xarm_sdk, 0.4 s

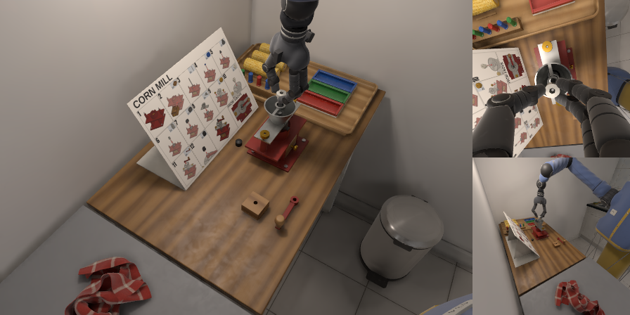R 760 -262 228, 8 0 -100, -99 -7 -8, 17, tips 0 -21 176, 15 18 177, -15 18 178. Base. Camera 221 301 873, 51 -39 -77, -60 -80 0
arm.set_servo_cartesian([759.8, -261.6, 227.8, -175.6, -0.4, -85.9])
arm.set_gripper_position(94)
arm.move_thumb(0.0, -21.5, 175.7)
arm.move_index(15.2, 18.1, 177.3)
arm.move_middle(-15.2, 17.7, 177.6)
base.move(0.0, 0.0, 0.0)

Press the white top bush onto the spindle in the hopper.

arm.set_servo_cartesian([760.7, -260.2, 226.3, -175.6, -0.2, -79.4])
arm.set_gripper_position(13)
arm.move_thumb(0.0, -14.9, 173.3)
arm.move_index(15.2, 12.1, 175.3)
arm.move_middle(-15.2, 14.7, 176.8)
base.move(0.0, 0.1, 0.0)
